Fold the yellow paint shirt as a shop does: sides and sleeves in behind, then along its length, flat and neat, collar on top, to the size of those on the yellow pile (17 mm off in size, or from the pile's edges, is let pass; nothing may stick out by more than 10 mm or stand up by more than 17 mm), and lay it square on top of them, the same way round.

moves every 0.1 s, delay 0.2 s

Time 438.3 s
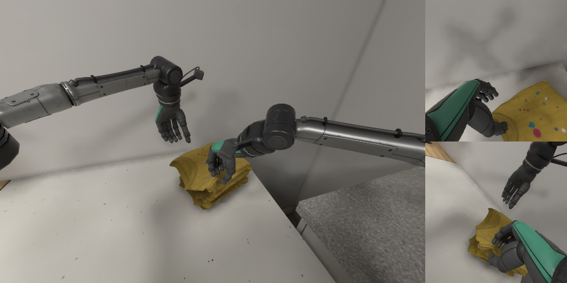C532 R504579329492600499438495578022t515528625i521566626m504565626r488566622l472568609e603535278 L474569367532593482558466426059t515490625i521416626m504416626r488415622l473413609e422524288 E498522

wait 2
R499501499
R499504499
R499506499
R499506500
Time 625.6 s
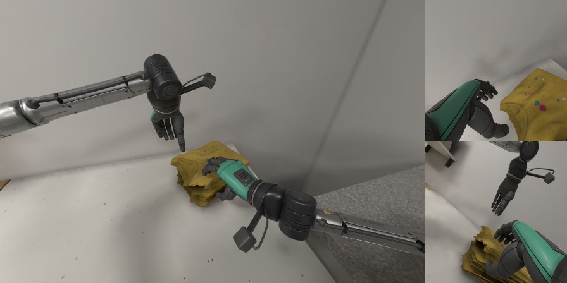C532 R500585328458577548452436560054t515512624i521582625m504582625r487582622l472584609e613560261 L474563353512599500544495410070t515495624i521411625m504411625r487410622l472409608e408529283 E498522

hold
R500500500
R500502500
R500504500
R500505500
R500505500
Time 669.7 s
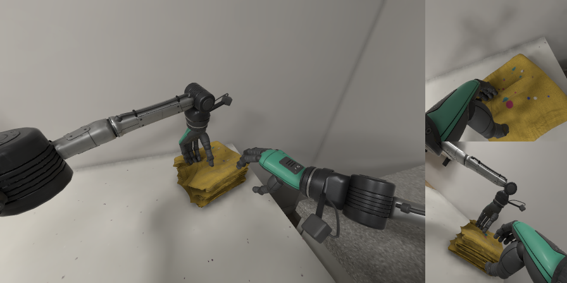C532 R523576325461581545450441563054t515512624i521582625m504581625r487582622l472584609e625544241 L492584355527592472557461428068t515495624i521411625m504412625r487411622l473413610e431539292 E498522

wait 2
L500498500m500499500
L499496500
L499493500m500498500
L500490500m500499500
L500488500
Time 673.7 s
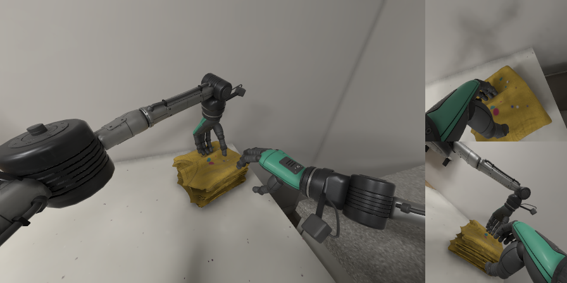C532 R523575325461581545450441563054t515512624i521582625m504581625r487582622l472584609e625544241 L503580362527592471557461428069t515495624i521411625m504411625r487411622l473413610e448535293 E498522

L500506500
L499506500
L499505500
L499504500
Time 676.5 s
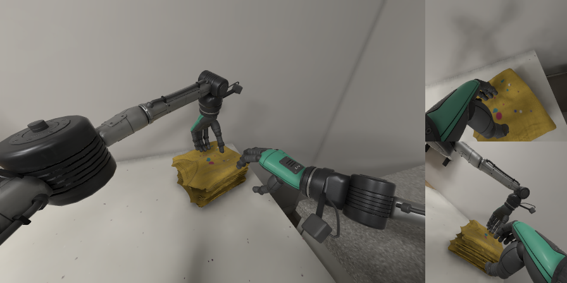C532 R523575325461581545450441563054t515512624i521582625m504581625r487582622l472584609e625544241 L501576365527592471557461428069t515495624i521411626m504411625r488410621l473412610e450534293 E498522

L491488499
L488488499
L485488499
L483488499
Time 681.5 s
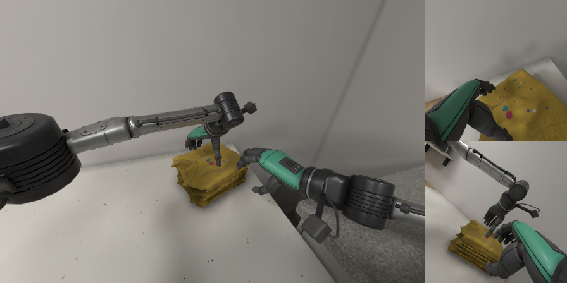C532 R523576325461581545450441563054t515512624i521582625m504581625r487582622l472584609e625544241 L495580359501600505562504422096t515512623i521394624m504394625r488393621l472396602e437534293 E498522

L500506499500501501500
L500505500
L500505500500500500500
L500506500
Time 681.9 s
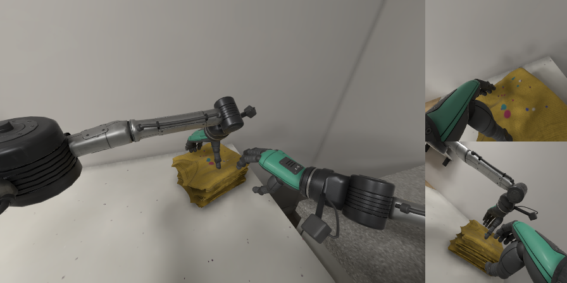C532 R523576325461581545450441563054t515512624i521582625m504581625r487582622l472584609e625544241 L496583359500600505561504421096t515512623i521394624m504394625r488393621l472396602e437535293 E498522

L500506500
L500506500
L500505499
L500505499
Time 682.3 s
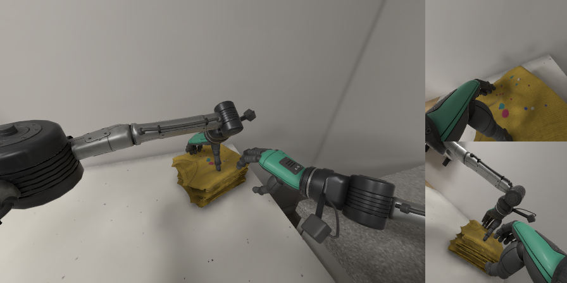C532 R523576325461581545450441563054t515512624i521582625m504581625r487582622l472584609e625544241 L496585359500600505562504421096t515512623i521394624m504394625r488393621l472396602e437537293 E498522

L500505500
L500505500
L500504500
hold
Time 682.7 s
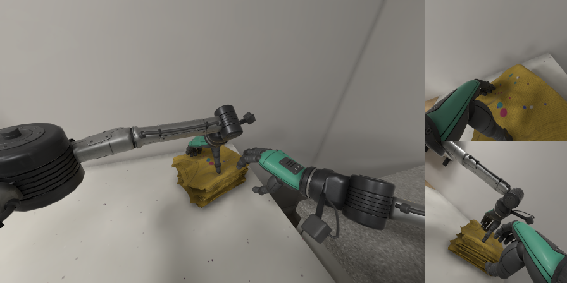C532 R523576325461581545450441563054t515512624i521582625m504581625r487582622l472584609e625544241 L496587359500600505562504421096t515512623i521394624m504394625r488393621l472396602e437538293 E498522

L500501500
hold
hold
hold
hold
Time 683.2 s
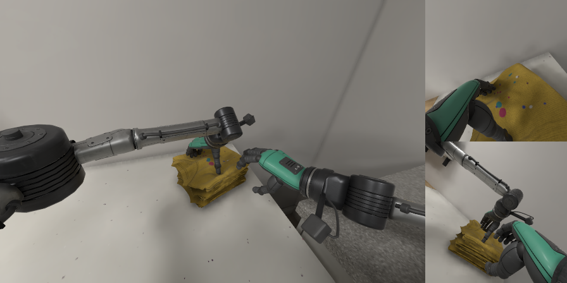C532 R523576325461581545450441563054t515512624i521582625m504581625r487582622l472584609e625544241 L496588359500600505562504421096t515512623i521394624m504393625r488393621l472396602e437538293 E498522

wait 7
Lm500501500
hold
Lt500500499
hold
Lt501499499
Lt501498500
Lt501496501
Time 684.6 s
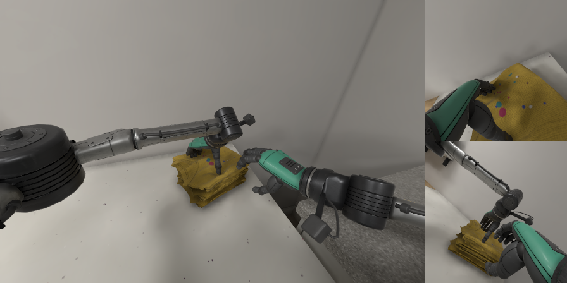C532 R523576325461581545450441563054t515512624i521582625m504581625r487582622l472584609e625544241 L496588359500600505562504421096t515512622i521394624m504394625r488393621l472396602e437538293 E498522

Lt501495502
Lt501495502
hold
Lt500499500
Lm501500500
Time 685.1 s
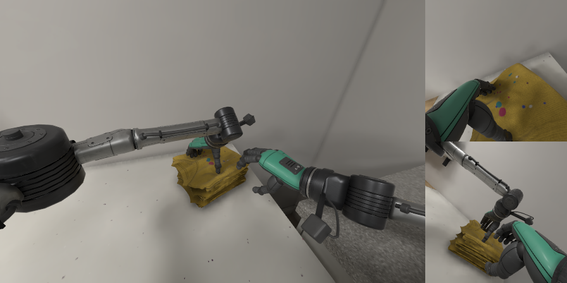C532 R523576325461581545450441563054t515512624i521582625m504581625r487582622l472584609e625544241 L496588359500600505562504421096t516508623i521394624m504394625r488393621l472396602e437538293 E498522

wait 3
Lt499500500
Lm499500500
hold
L500501499
hold
L501502498
L502501497m500500501
L502501497
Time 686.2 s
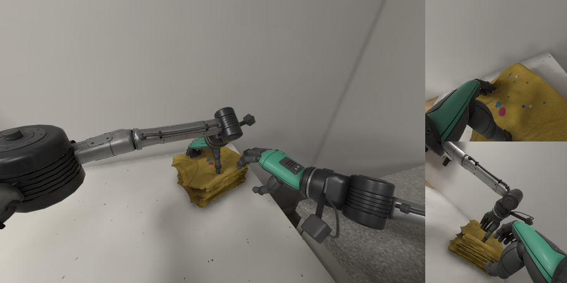C532 R523576325461581545450441563054t515512624i521582625m504581625r487582622l472584609e625544241 L496588359500600505562504421096t516508623i521394624m504393625r488393621l472396602e437538293 E498522

L500500500
Lm500502500
hold
hold
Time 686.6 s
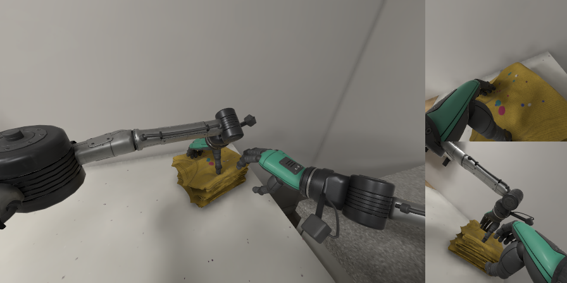C532 R523576325461581545450441563054t515512624i521582625m504581625r487582622l472584609e625544241 L496588358500600505562504421096t516508623i521394624m504392626r488393621l472396602e437538293 E498522

hold
hold
hold
Lm500502500
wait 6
Lm501500500
hold
hold
hold
hold
hold
Lm499500501
hold
hold
hold
Lm500501500
hold
Lm500501499
hold
Lt501500500
hold
hold
hold
Lt499500500
Lm501500501
hold
hold
hold
hold
hold
L499500500499500499500
L499499500498500498500m499500500
L500499500498500498500
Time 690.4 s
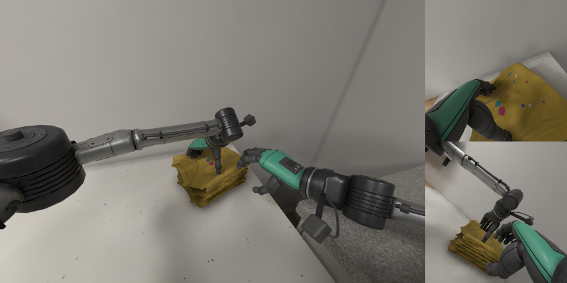C532 R523576325461581545450441563054t515512624i521582625m504581625r487582622l472584609e625544241 L496588358501600505562503421096t516508623i521394624m504393626r488393621l472396602e437538293 E498522

L500499500498500499500t501500500
L501499499m500501500
L502499498t500502500
L502500497t499504500
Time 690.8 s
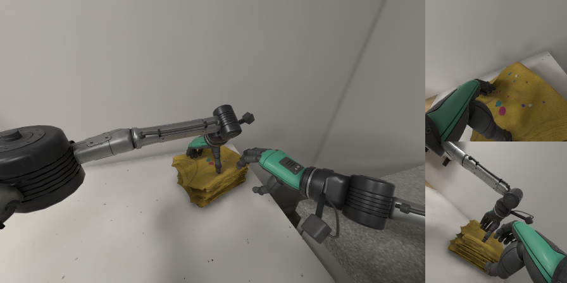C532 R523576325461581545450441563054t515512624i521582625m504581625r487582622l472584609e625544241 L496588358502600502562500421096t516508623i521394624m504393625r488393621l472396602e436538293 E498522

L502500496t499504500
L502500497
L502500497t500502499
L502500497
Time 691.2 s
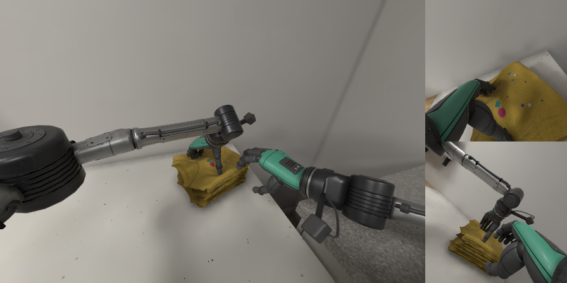C532 R523576325461581545450441563054t515512624i521582625m504581625r487582622l472584609e625544241 L497588357502600502562500421096t515512623i521394624m504393625r488393621l472396602e437538293 E498522

L502500497
Lt499501500m500501500
hold
hold
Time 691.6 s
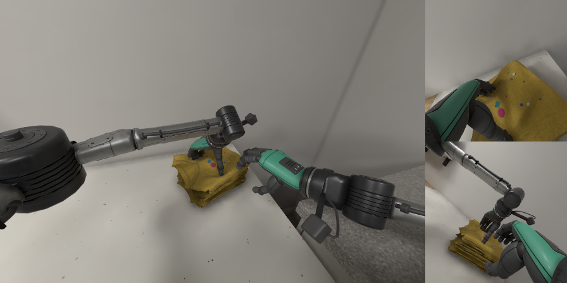C532 R523576325461581545450441563054t515512624i521582625m504581625r487582622l472584609e625544241 L498588356502600502562500421096t515513623i521394624m504393625r488393621l472396602e437538293 E498522

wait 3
Lt500498501i500502501m500503500r500502500l500501501
Lm500504500
L500499501i500503501m500503500
L500499501501500500500t500494501i500504501m500501500r500504500l500503502
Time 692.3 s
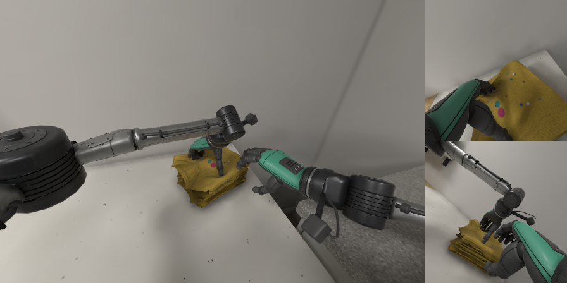C532 R523576325461581545450441563054t515512624i521582625m504581625r487582622l472584609e625544241 L498588356502600502562500421096t515511623i521395624m504395625r488395621l472397603e437538293 E498522

L499500501t500490503i500506502m500502501r500507500l500505503
L499501501t500487503i500506502m500503501
L498501502t500492502r500504500l500503502
Lt500494501i500503500
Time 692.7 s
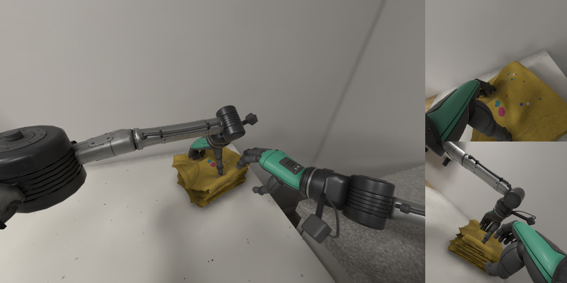C532 R523576325461581545450441563054t515512624i521582625m504581625r487582622l472584609e625544241 L497588357502600503562501421091t515504625i521400626m504397626r488400621l472401605e437538293 E498522

Lt500494500i500503500m500502500
L500500500
Lt500498500
Lt500502500i500500499r500502500l500499500
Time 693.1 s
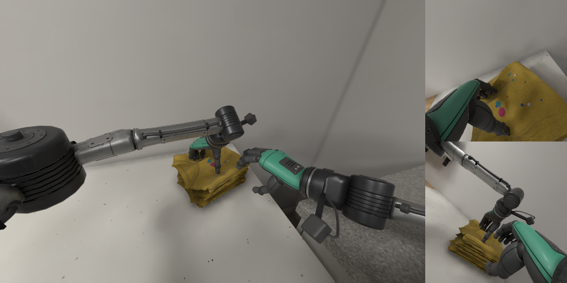C532 R523576325461581545450441563054t515512624i521582625m504581625r487582622l472584609e625544241 L497588357502600503562501421078t515495626i521405627m504399626r488403621l472404607e437538293 E498522

Lt500504499i500499499
Lt500505499i500498500m500499500
Li500498500
Lr500501500l500501500
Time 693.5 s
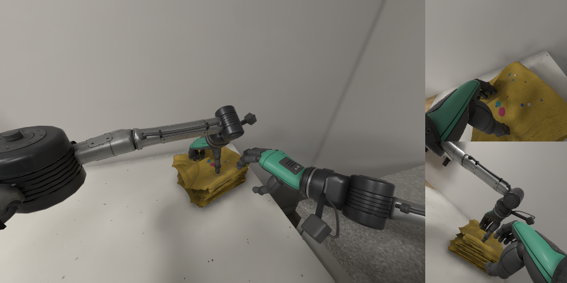C532 R523576325461581545450441563054t515512624i521582625m504581625r487582622l472584609e625544241 L497588357502600503562501421082t515499626i521404626m504399626r488404621l472404606e437538293 E498522

Lt500502499m500500499
hold
Lt500502500
Lm500501501r500501500l500500501
L500498500501500501500t500501500
L500496500m500501500
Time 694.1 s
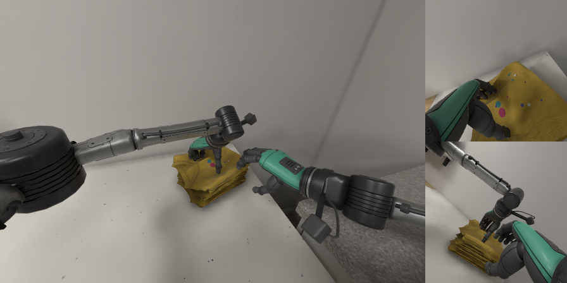C532 R523576325461581545450441563054t515512624i521582625m504581625r487582622l472584609e625544241 L497588357502600503562501421086t515502625i521403626m504399625r488405621l472404606e437538293 E498522

L500493499
L500491499
L500488500
L500486500t500505499i500496499m500499500r500494500l500494497
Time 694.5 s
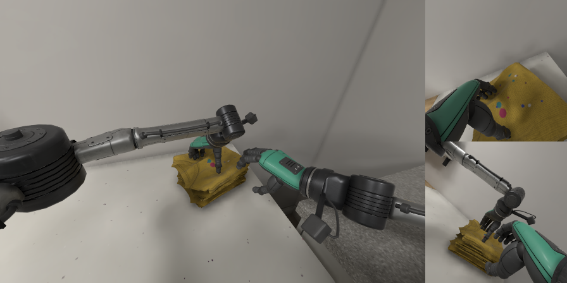C532 R523576325461581545450441563054t515512624i521582625m504581625r487582622l472584609e625544241 L497586357501600504562502421086t515502625i521403626m504400625r488406621l472405607e437537293 E498522

L500484500
L500487500t500504500i500497500r500494500
Ll500499500
hold
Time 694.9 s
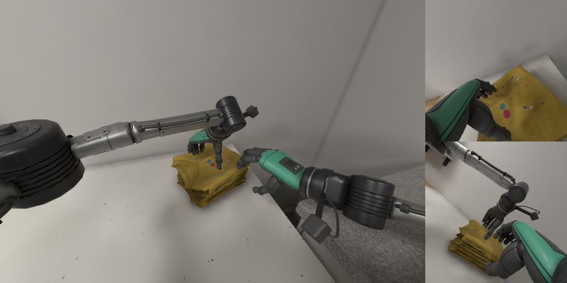C532 R523576325461581545450441563054t515512624i521582625m504581625r487582622l472584609e625544241 L497580357502600504562502421093t515507624i521399625m504399625r488400621l472400604e437535293 E498522

hold
L497493499t500499500m500501500r500501500
L494486498t500494501i500502500m500502500r500502500l500501500
L492482497t500499500m500501500
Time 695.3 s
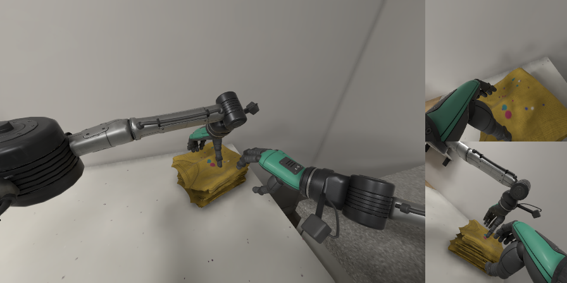C532 R523576325461581545450441563054t515512624i521582625m504581625r487582622l472584609e625544241 L497580357501600504562502421094t515508624i521399626m504399625r488399621l472400605e437535293 E498522

L491483497t500496501i500501500m500502500r500502500
L490485498498500498500t500500499m500502500l499498499
L489488499497501497500t500499500m500501500r500502500l499498499
L486489500496502495500t500495501i500503501m500502501
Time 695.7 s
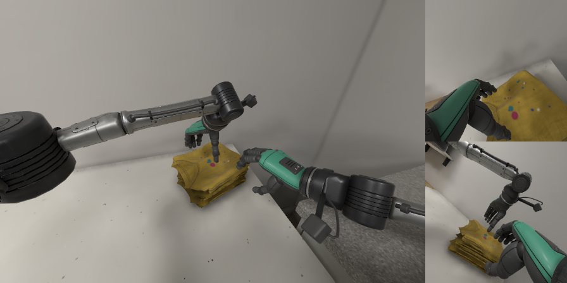C532 R523576325461580545450441563054t515512624i521582625m504581625r487582622l472584609e625544241 L494573356502600504562502421088t515503625i521401626m504401625r488401621l473404607e433532292 E498522

L485490500495502494500t500498499i500504499m500503500r500503500l500499500
L484491502494502494500t500499499i500503499
L484492503494502494500t500500499i500501499m500503500r500503500l499500500
L483493504494501494500t500498500
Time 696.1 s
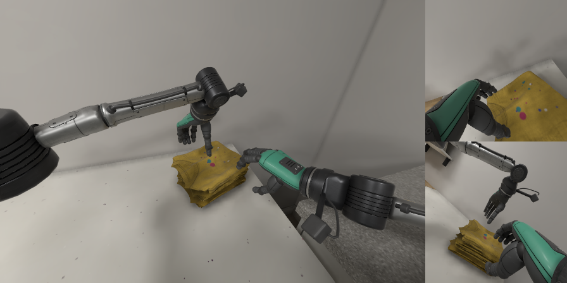C532 R523576325461581545450441563054t515512624i521582625m504581625r487582622l472584609e625544241 L489568356509600497560492420081t515500625i521405626m504404625r488404621l473404607e427532291 E498522

L483493505494501494500t500498500i500503500m500502500r500502500
L483494506495502494500t500496501l500501500
L483495506495502494500t500499500m500502500r500502500l501502501e489498496
L483497507495501494500t500497500i500501500m500501500
